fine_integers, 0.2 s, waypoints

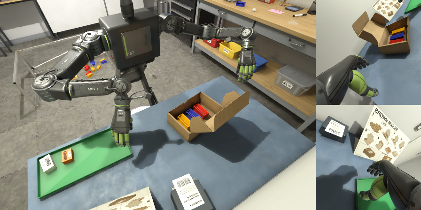R 489 -246 137, -1 0 -100, 82 -57 -1, 65, tips 15 7 125, 21 86 125, 4 86 125, -13 88 121, -27 88 110. L 453 454 153, 13 -11 -98, -76 63 -17, 80, tips 15 1 124, 21 -94 126, 4 -95 125, -13 -95 121, -28 -96 106. Base. Camera 901 -298 760, -60 30 -74, 49 87 -4
48929,-24612,13691,-27809,-14517,141,6452,1528,679,12454,2127,8624,12545,384,8639,12513,-1287,8753,12144,-2707,8817,10951,45318,45419,15294,-12951,27686,-2404,7992,1503,57,12431,2101,-9400,12561,370,-9469,12543,-1264,-9520,12148,-2758,-9594,10644,0,0,0

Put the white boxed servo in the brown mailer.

47071,-36168,12691,-29301,-11348,119,6474,1541,643,12453,2130,8561,12547,416,8607,12490,-1290,8733,12144,-2753,8993,10948,45299,45383,15367,-13005,27619,-2388,7931,1550,71,12457,2095,-9381,12543,371,-9439,12536,-1269,-9481,12140,-2753,-9580,10651,-27,21,1
